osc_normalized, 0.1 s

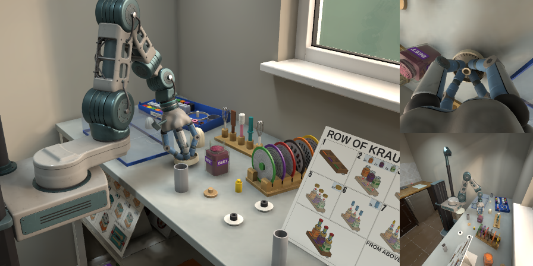R 490 20 35, 13 -31 -94, 40 89 -24, 17, tips 0 -16 157, 19 0 157, 0 19 157, -17 0 157. Base. Camera -302 -1128 701, 55 74 -39, 80 -60 -1

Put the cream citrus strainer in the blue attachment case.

[0.037, 0.015, 0.105, 0.000, 0.001, 0.052, 0.98, 0.000, 0.000, 0.000, 0.000, 0.000, 0.000, 0.000, -0.006, 0.000, 0.000, 0.000, 0.000, 0.000, 0.000, 0.000]
